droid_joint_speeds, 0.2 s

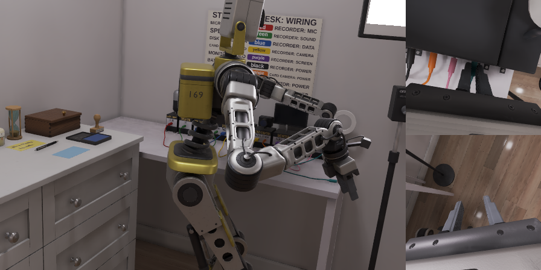R joints -8 57 6 132 52 -83 22, 383 -321 881, 46 8 -89, 17 -99 -1, 41. L joints 63 47 -77 74 50 -80 96, 539 397 794, 17 37 -91, 91 -42 0, 11. Torso joints 391. Base. Camera -117 -1500 1346, 5 96 -26, 100 -4 8

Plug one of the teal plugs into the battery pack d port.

[0.01, 0.00, -0.01, 0.00, 0.00, 0.00, 0.00, 0.63, 0.00, 0.00, 0.00, -0.01, 0.00, 0.01, -0.01, 0.95, 0.000, 0.000, 0.000, 0.00]
